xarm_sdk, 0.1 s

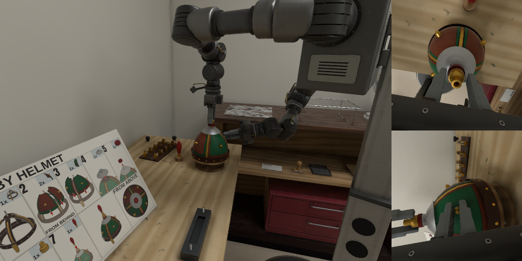R 467 1 134, 83 49 -26, -11 -31 -95, 11. L 498 86 226, 1 0 -100, 38 -92 0, 36. Base. Camera -79 914 524, 59 -74 -33, -78 -63 1
right.set_servo_cartesian([467.1, 1.0, 133.8, -105.1, -11.7, -56.2])
right.set_gripper_position(88)
left.set_servo_cartesian([498.5, 86.1, 226.4, 179.8, -0.3, 22.6])
left.set_gripper_position(278)
base.move(0.0, 0.0, 0.0)

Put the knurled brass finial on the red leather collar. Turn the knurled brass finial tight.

right.set_servo_cartesian([467.0, 1.2, 133.5, -105.0, -11.7, -56.2])
right.set_gripper_position(51)
left.set_servo_cartesian([497.9, 85.9, 226.0, 179.8, -0.3, 49.5])
base.move(-0.2, 0.0, 0.0)
